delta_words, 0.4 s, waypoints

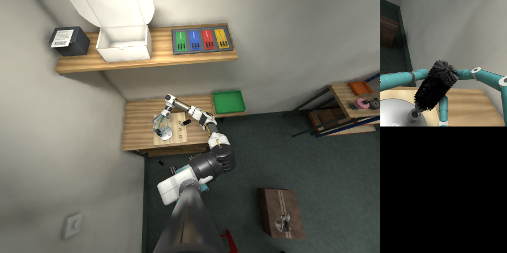R -285 1036 351, -44 30 -85, -89 -2 46, 44, tips 0 -32 199, 23 12 198, -23 13 198. Base. Camera 1981, 0 93 36, 100 0 0

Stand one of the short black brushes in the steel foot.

R left 1 down 12 close 15t500514497i498493499m504489498 B500500500
